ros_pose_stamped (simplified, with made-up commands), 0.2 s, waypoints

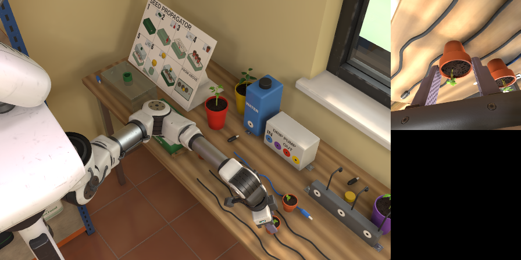R 697 -260 52, 35 -22 -91, 53 85 0, 47. Base. Camera 135 -712 1217, 37 56 -74, 82 -57 -2
pose: {position: {x: 0.6974, y: -0.2603, z: 0.0517}, orientation: {x: 0.270, y: 0.939, z: -0.060, w: 0.203}}
gripper: {position: 0.0469}
base: {forward: 0.0000, left: 0.0000, turn_left: 0.000}

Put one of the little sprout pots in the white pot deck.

pose: {position: {x: 0.6983, y: -0.2573, z: 0.0587}, orientation: {x: 0.270, y: 0.939, z: -0.060, w: 0.203}}
gripper: {position: 0.0451}
base: {forward: -0.0002, left: 0.0002, turn_left: 0.000}
